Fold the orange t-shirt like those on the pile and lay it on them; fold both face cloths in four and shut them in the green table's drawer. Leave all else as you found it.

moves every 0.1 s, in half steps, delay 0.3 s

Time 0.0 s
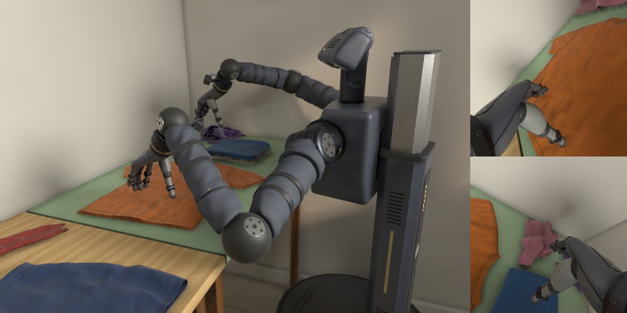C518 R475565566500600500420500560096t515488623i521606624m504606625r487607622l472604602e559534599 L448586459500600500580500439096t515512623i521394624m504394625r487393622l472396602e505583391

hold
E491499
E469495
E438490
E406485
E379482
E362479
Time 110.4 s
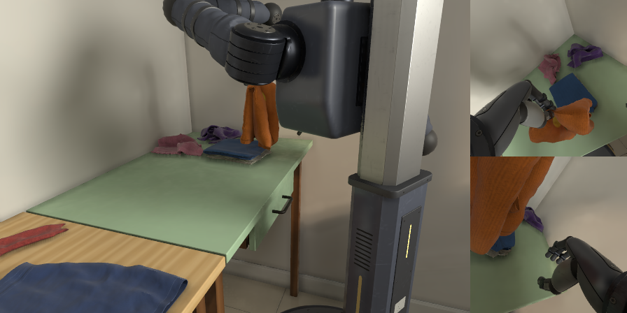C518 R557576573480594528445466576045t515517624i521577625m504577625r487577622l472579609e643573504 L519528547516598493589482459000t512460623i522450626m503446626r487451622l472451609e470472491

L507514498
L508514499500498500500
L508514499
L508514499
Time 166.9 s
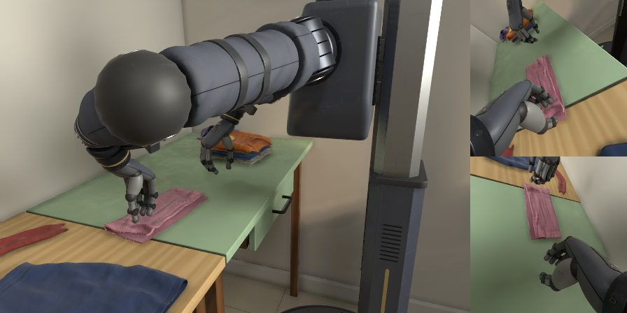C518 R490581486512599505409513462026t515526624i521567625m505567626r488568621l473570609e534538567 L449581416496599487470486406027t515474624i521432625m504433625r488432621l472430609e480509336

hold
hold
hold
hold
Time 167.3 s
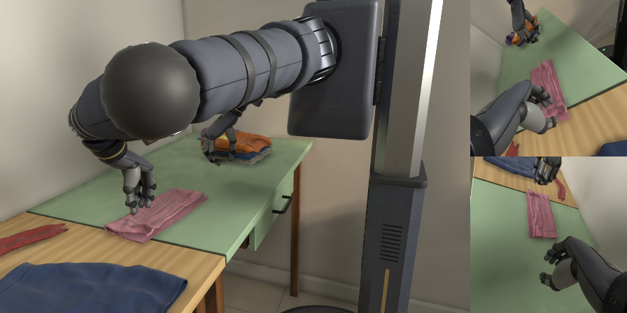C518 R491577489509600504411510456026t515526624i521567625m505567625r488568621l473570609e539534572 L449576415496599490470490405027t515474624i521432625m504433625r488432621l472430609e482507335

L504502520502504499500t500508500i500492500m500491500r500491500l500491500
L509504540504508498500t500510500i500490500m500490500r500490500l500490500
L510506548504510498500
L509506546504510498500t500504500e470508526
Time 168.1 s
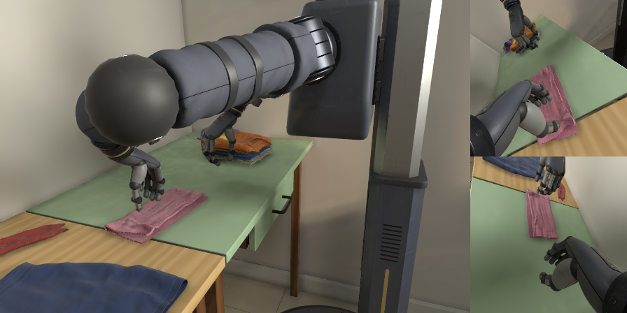C518 R491577489509599504411510456026t515526624i521567625m505567625r488568621l473570609e539534572 L451578426497600493462493408046t515484624i521423625m504423625r487422621l472421609e476510340

L507510536504508498500
L505516526504506498500
L502518521504504498500
L502520521504504498500
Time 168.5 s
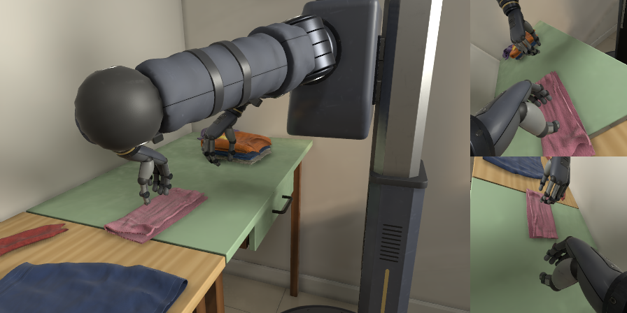C518 R491577489509599505411510456026t515526624i521567625m505567626r488568621l473570609e539534572 L453579436499600497457496410046t515484624i521422625m504423625r487422621l472421609e470513346

L502518521503504501500
L502518519502504499500
L501510513
hold
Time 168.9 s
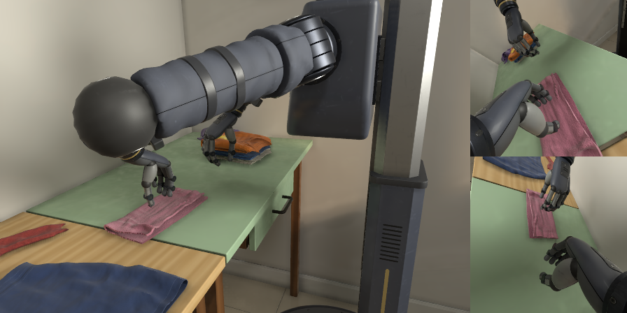C518 R491577489509599505411510456026t515526624i521567625m505567625r488568621l473570609e539534572 L453584441500600499453499412046t515484624i521422625m504423625r487422621l472421609e467516350

hold
hold
L500500500
L500502500
L501510502
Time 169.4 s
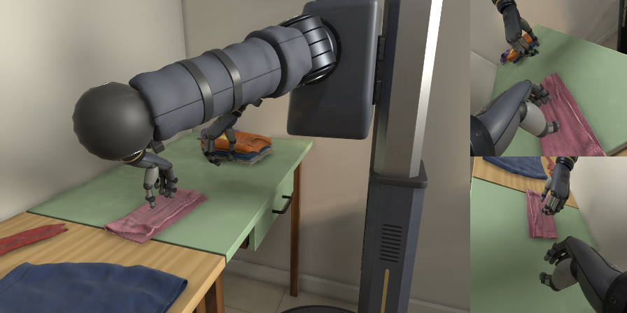C518 R491577489509599504411510456026t515526624i521567625m505567626r488568621l473570609e539534572 L454585443500600500452500412046t515484624i521422625m504423625r487422621l472421609e466518352

L502516504
L502520504
L499520503e496502506
L501516502
L501510502
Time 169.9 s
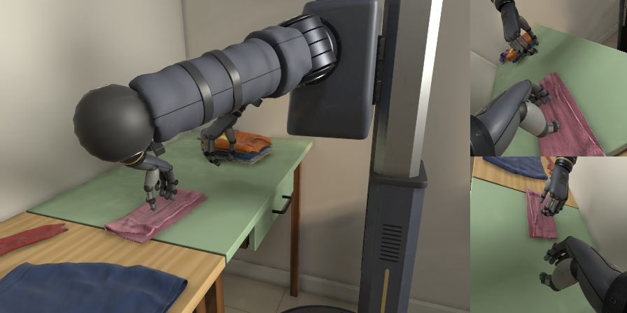C518 R491577489509599504411510456026t515526624i521567625m505567626r488568621l473570609e539534572 L454587444500600500452500412046t515484624i521422625m504423625r487422621l472421609e466519353

L500508500
L500508500
L500508500
L500508500
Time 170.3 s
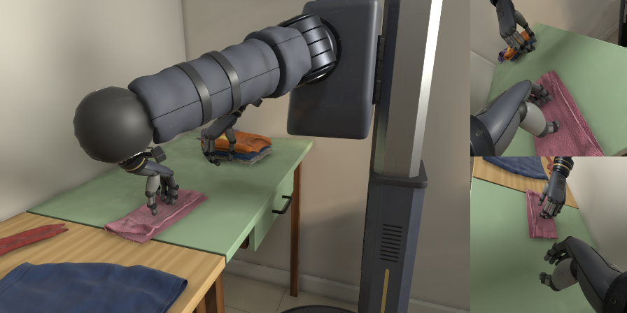C518 R491577489509599504411510456026t515526624i521567625m505567625r488568621l473570609e539534572 L454591444500600500452500412046t515484624i521422625m504423625r487422621l472421609e465519354

L500506500
hold
hold
Lt500494500i500505500m500504500r500505500l500506500
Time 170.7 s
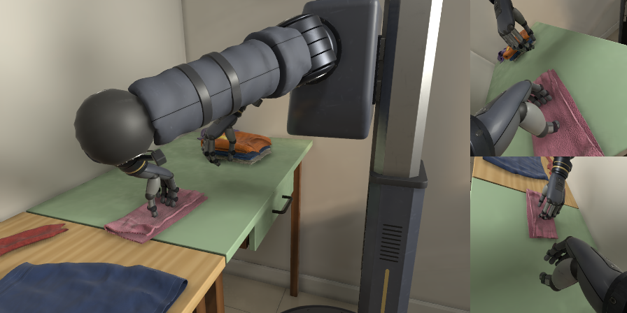C518 R491577489509599504411510456026t515526624i521567625m505567625r488568621l473570609e539534572 L454592444500600500452500412046t515484624i521423625m504423625r487422621l472421609e465520354

hold
Lt500494500m500504500l500506500
Lt500495500i500505500m500504500r500505500l500505500
Lt500495500m500504501l500505500
Lt500495500i500505500m500504501r500504500l500505500
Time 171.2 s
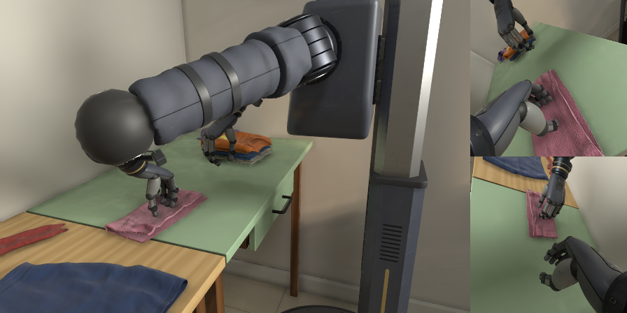C518 R491577489509599504411510456026t515526624i521567625m505567625r488568621l473570609e539534572 L454592444500600500452500412039t515480625i521426625m504426625r487426621l472426609e465520354

Lt500495500i500505500m500504500r500504500l500505500
Lt500494500i500505500m500505500r500504500l500505500
Lt500494500i500505500m500505500r500504500l500505500
Lt500494500i500505500m500505500r500504500l500505500
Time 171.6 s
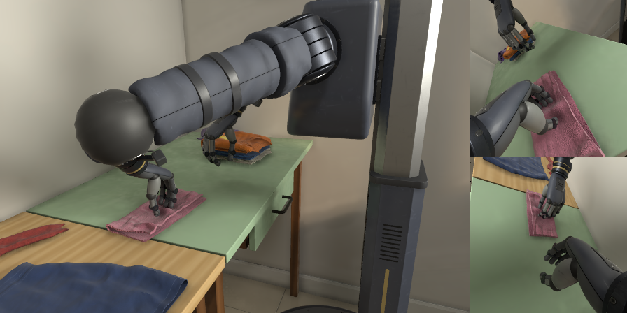C518 R491577489509599504411510456026t515526624i521567625m505567625r488568621l473570609e539534572 L454592444500600500452500412031t515476625i521430625m504431626r488431621l472432609e465520354

Lt500494500i500505500m500505500r500504500l500505500
Lt500493499i500506500m500505500r500504500l500505500
Lt501493499i500506500m500505500r500505500l500505500
Lt501492499i500506500m500505500r500505500l500505500
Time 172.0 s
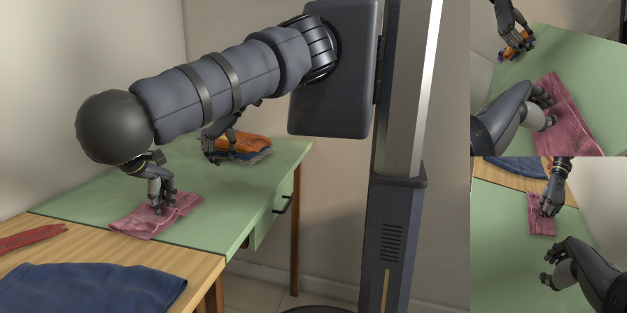C518 R491577489509599504411510456026t515526624i521567625m505567625r488568621l473570609e539534572 L454592444500600500452500412020t515471625i521436626m504436625r488436621l472438609e465520354

Li500507499m500506499r500505500l500505500
Lt500498499i500509499m500506499r500505500l500505500
Li500505499m500506499r500505500l500505500
Li500503499m500506500r500505500l501505500
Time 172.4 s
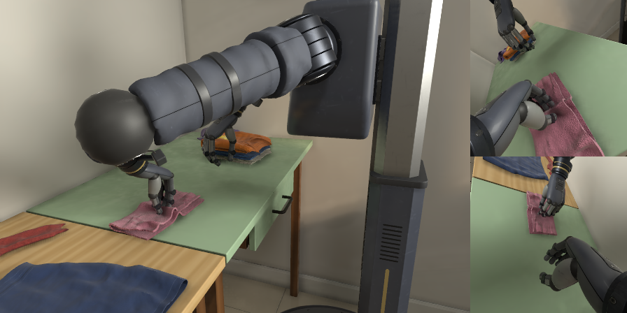C518 R491577489509599504411510456026t515526624i521567625m505567625r488568621l473570609e539534572 L454592444500600500452500412013t515468625i521440627m504440626r487441622l472444609e465520354

Lm500506500r500505500
Lm500506499r500505500
Lt501488497i499507498m500503498r500504500l500499500
Lt503472490i499515494m500507495
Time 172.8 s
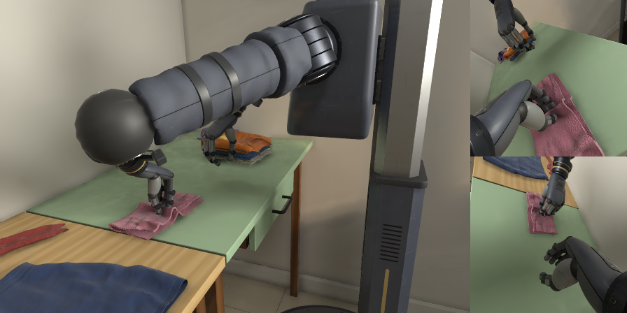C518 R491577489509599504411510456026t515526624i521567625m505567625r488568621l473570609e539534572 L454592444500600500452500412011t515470625i522443626m504445626r487447622l472450609e465520354

Lt505458480i498522490m501511493
Lt506456476i498523488m501513493r500502499
Lt506459477
Lt506459477i498523488l500501500
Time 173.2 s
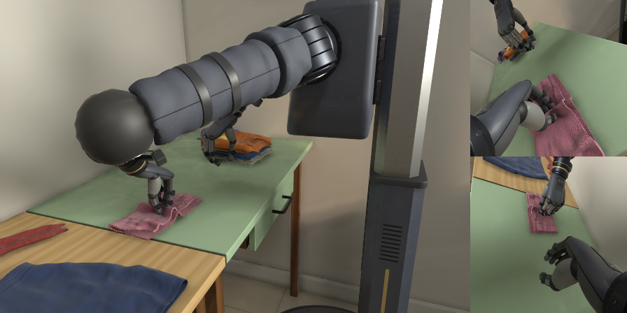C518 R491577489509599504411510456026t515526624i521567625m505567626r488568621l473570609e539534572 L454592444500600500452500412007t515467624i522446625m504446626r487450622l473450609e465520354

Li498524488m501514493r501503500
hold
Ll500501500
Lr500502499
hold
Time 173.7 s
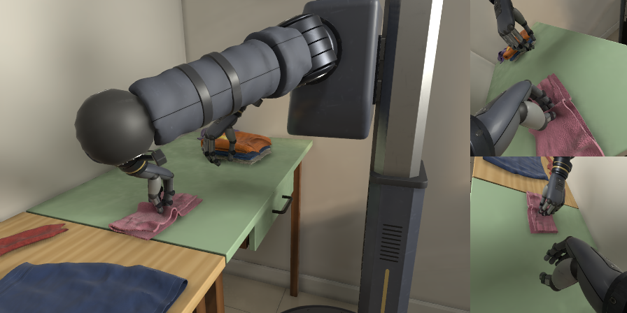C518 R491577489509599504411510456026t515526624i521567625m505567626r488568621l473570609e539534572 L454592444500600500452500412004t515464624i521446625m504446626r487451622l472450609e465520354

L501506497
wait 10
L501494497
L501482497
L499476498
L500474500
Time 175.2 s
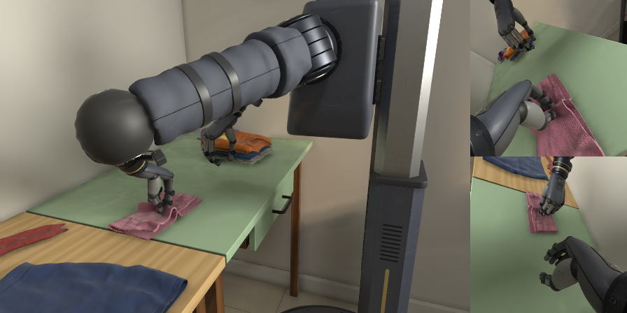C518 R491577489509599504411510456026t515526624i521567625m505567625r488568621l473570609e539534572 L454592444500600500452500412004t515464624i521446625m506446626r487452622l472451609e465520354

L500474500
L500472500
L500464500
L500458500
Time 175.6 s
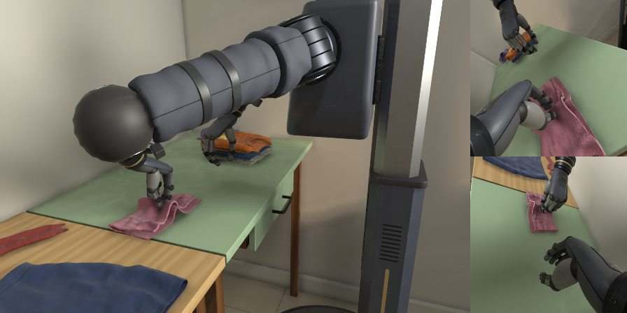C518 R491577489509599504411510456026t515526624i521567625m505567625r488568621l473570609e539534572 L454588444500600500452500412003t515464624i521446625m507445626r487452622l472451609e465518353

L502454499
L501454502
L500454500
L500456500e498478496
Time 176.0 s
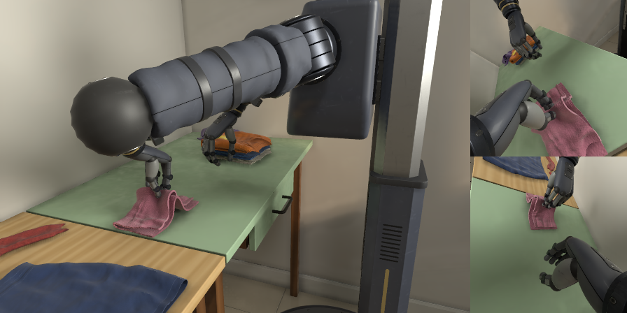C518 R491577489509599504411510456026t515526624i521567625m505567625r488568621l473570609e539534572 L454580444500600500452500412003t515464624i521446625m507445626r487452622l472451609e466516352

L500456500
L500454500
L500454500
L500458500
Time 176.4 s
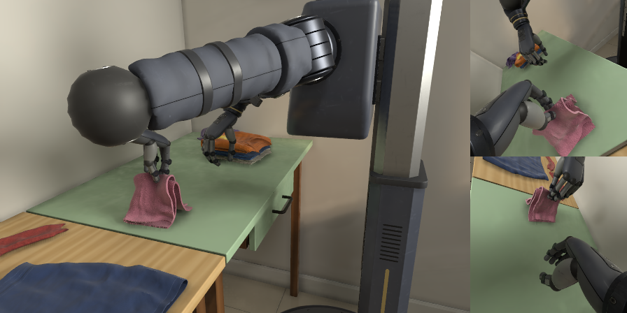C518 R491577489509599504411510456026t515526624i521567625m505567626r488568621l473570609e539534572 L454570444500600500452500412003t515464624i521446625m507445626r487453622l472451609e466512351

L500474500
hold
L500500500
hold
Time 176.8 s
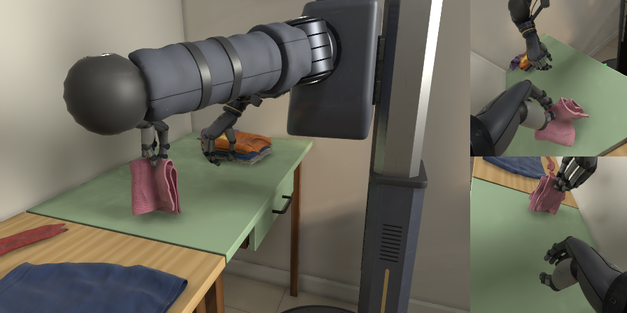C518 R491577489509599504411510456026t515526624i521567625m505567626r488568621l473570609e539534572 L454560444500600500452500412003t515464624i521446625m507445626r487453622l472451609e466509350

hold
hold
hold
hold
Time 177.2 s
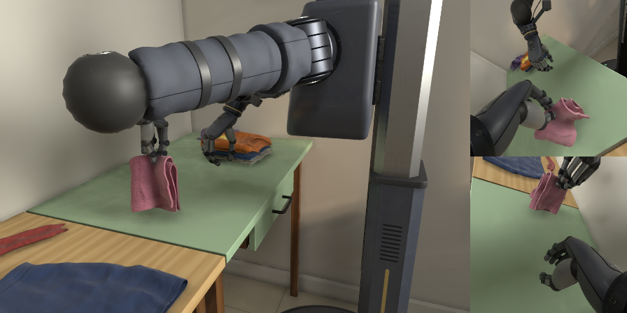C518 R491577489509599504411510456026t515526624i521567625m505567625r488568621l473570609e539534572 L454559444500600500452500412003t515464624i521446625m507445626r487453622l472451609e466509350

hold
hold
L509498481492500506500
L516496461481498511500
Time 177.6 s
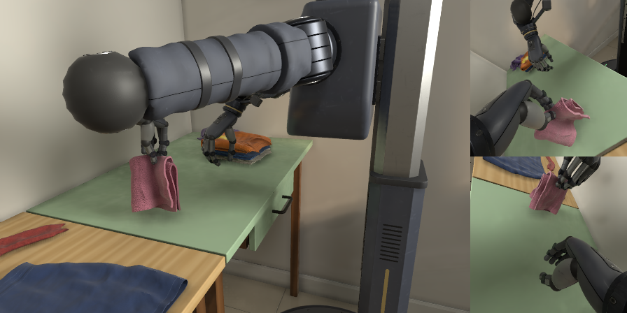C518 R491577489509599504411510456026t515526624i521567625m505567626r488568621l473570609e539534572 L454559444500600500452500412003t515464624i521446625m507445626r487453622l472451609e466509350

L519494453477496512500
L519494453477496512500
L518496451477498512500
L517496453479498511500
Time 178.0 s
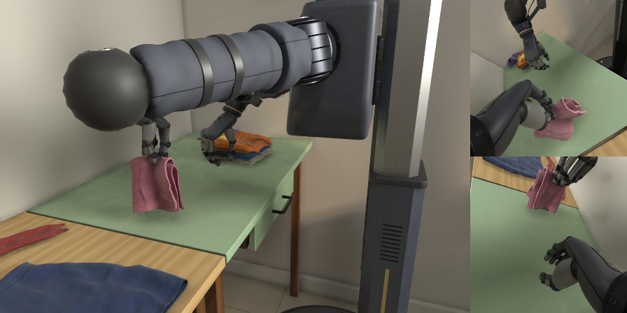C518 R491577489509599504411510456026t515526624i521567625m505567626r488568621l473570609e539534572 L455559439496600493453492412003t515464624i521446625m507445626r487453622l472451609e467507348

L517496453479496511500m498515493
L519496453476496510500
L522502460476496510500t506459477i498524488
L526508469476498510500i498525488
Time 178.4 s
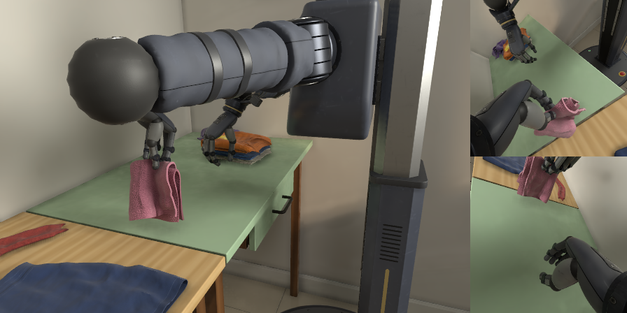C518 R491577489509599504411510456026t515526624i521567625m505567625r488568621l473570609e539534572 L459558428488596476457473414003t515464624i521446625m507445626r487453622l472451609e471505344

L527512473478498510500t507458477m504514493
L527512473478496510500i498525488
L529510470478496510500m504514493
L527510473479498511500t507456476i498525488
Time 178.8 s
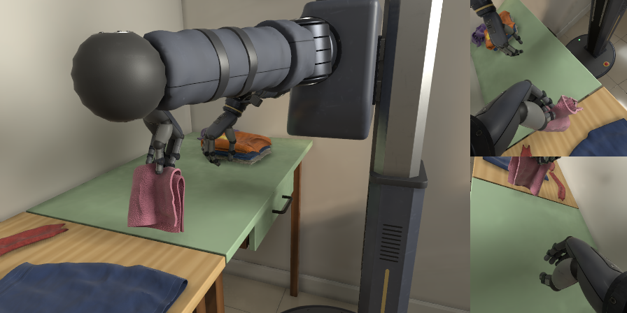C518 R491577489509599504411510456026t515526624i521567625m505567625r488568621l473570609e539534572 L463558419481590460462455419003t514464624i521447625m501447626r487453622l472451609e473504342

L522512490485500506500m504515493e484500518
L517514510493500503500e477500527
L512514519494500502500i498526487
L512514519494500502500t507456475m504515492
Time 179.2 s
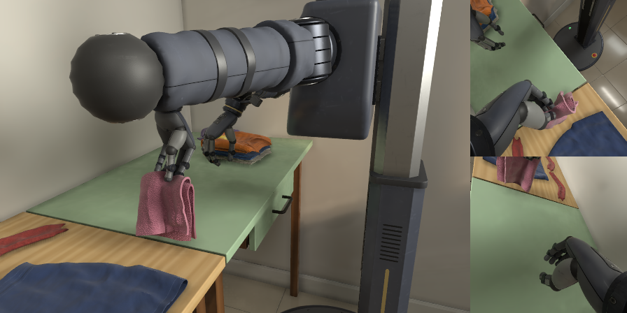C518 R491577489509599504411510456026t515526624i521567625m505567625r488568621l473570609e539534572 L469560412475580445468440427002t514464624i521447626m503447626r487453622l472451609e472504343

L513512516496500502500i498526487
L513512516496500502500
L513514516496500502500m500516491
L512514517496500502500
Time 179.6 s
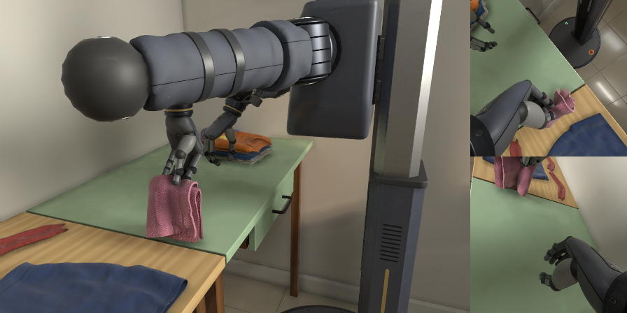C518 R491577489509599504411510456026t515526624i521567625m505567625r488568621l473570609e539534572 L472563415474577441469436430002t514464625i521448626m501448627r487453622l472451609e466505349

L511512519496500502500
L511512521
L511512521
L511512519498500501500
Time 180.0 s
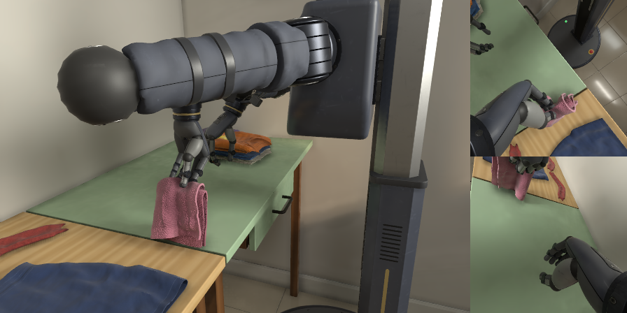C518 R491577489509599505411510456026t515526624i521567625m505567625r488568621l473570609e539534572 L475566418473575439470433432002t515464625i521448626m504447627r487453622l472451609e462507355

L511512519
L509512520498500501500
L509512520
L511512521498500501500
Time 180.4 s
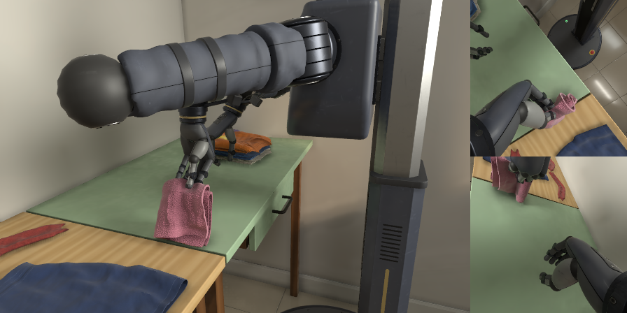C518 R491577489509599505411510456026t515526624i521567625m505567625r488568621l473570609e539534572 L477569422472573438470432433002t515464625i521448626m503447627r487453622l472451609e458510362

L511512521
L510512522498500501500
L510514522e488508533
L511518521e490508533
